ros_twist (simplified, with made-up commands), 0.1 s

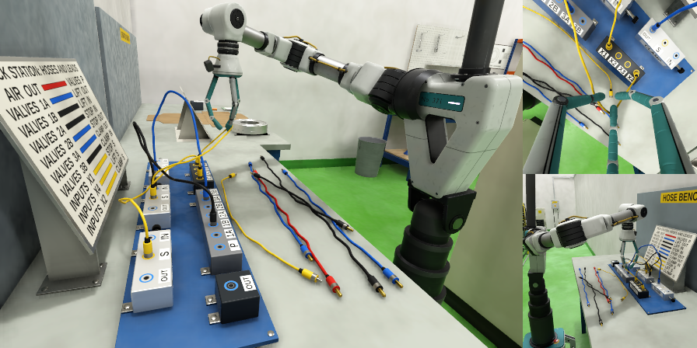R 525 -336 181, 0 0 -100, 21 -98 0, 22, tips 0 -17 200, 16 9 200, -9 14 197. Base. Camera 682 523 354, -29 -89 -35, -96 29 6

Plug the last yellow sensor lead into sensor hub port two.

twist: {linear: {x: -0.097, y: -0.115, z: -0.049}, angular: {x: 0.00, y: -0.01, z: -0.97}}
gripper: {position: 0.030}
thumb: {thumb_x: 0.000, thumb_y: 0.000, thumb_z: 0.000}
index: {index_x: 0.000, index_y: 0.000, index_z: 0.000}
middle: {middle_x: -0.019, middle_y: -0.012, middle_z: 0.003}
cmd_vel: {linear: {x: 0.000, y: 0.000}, angular: {z: 0.00}}
